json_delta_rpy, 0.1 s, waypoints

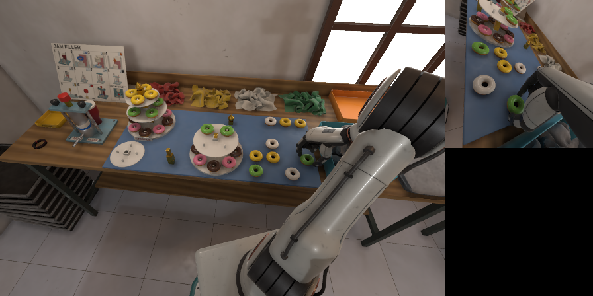R 441 -350 35, 0 1 -100, 87 50 0, 32, tips 21 30 176, 21 104 177, 9 62 98, -14 58 87, -30 57 79. Base. Camera 16 137 726, 63 -15 -76, -23 -97 0

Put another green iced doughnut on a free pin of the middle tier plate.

{"arm": {"position": {"x": 0.2, "y": 0.2, "z": 11.3}, "rotation": {"roll": -0.1, "pitch": 0.0, "yaw": 0.0}, "grip": 0.13, "thumb": {"thumb_x": 0.1, "thumb_y": 2.6, "thumb_z": -0.5}, "index": {"index_x": 0.3, "index_y": -2.9, "index_z": -0.5}, "middle": {"middle_x": 0.0, "middle_y": 0.0, "middle_z": -0.1}, "ring": {"ring_x": -0.1, "ring_y": 0.2, "ring_z": -0.3}, "little": {"little_x": 0.7, "little_y": -0.2, "little_z": -0.6}}, "base": {"forward": 0.1, "left": 0.5, "turn_left": 0.0}}
